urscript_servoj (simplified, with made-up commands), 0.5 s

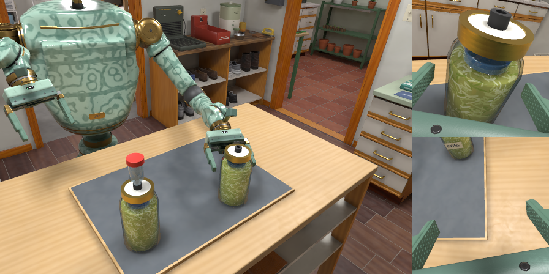R joints 101 55 -88 132 -142 82 36, 483 -152 1084, 59 26 -77, 39 -92 -1, 110. L joints 30 30 -15 90 -159 37 -5, 675 307 970, 94 -18 -28, -19 -98 0, 110. Torso joints 336. Base. Camera 1274 -95 1482, -77 39 -51, 43 90 4
right: servoj([1.7573, 0.9539, -1.5392, 2.2957, -2.4804, 1.4326, 0.6302])
right: rq_move(1)
left: servoj([0.5300, 0.5317, -0.2623, 1.5690, -2.7766, 0.6379, -0.0815])
left: rq_move(1)
set_torso([0.336])
set_base([0.000, 0.000, 0.0000])

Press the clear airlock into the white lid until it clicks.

right: servoj([1.7582, 0.9536, -1.5395, 2.2957, -2.4806, 1.4341, 0.6299])
right: rq_move(0)
left: servoj([0.3957, 0.7808, -0.2087, 1.8306, -2.6631, 0.8810, -0.0819])
left: rq_move(94)
set_base([0.000, 0.000, -0.0004])
